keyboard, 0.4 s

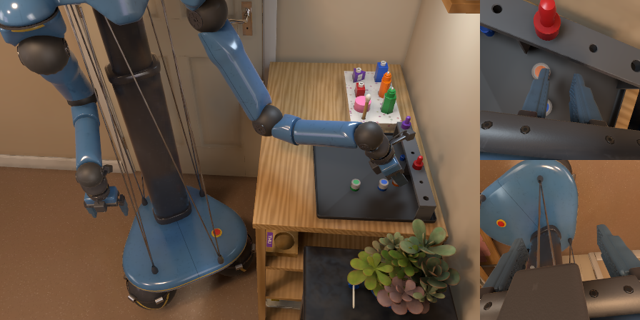R -490 1094 823, -4 99 13, -100 -3 -6, 94. L 433 933 800, 57 82 5, 11 -1 -99, 29. Base. Camera 1821, -3 72 69, 100 5 0

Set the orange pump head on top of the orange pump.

L> d13 f16 s31 i3 e2 l25
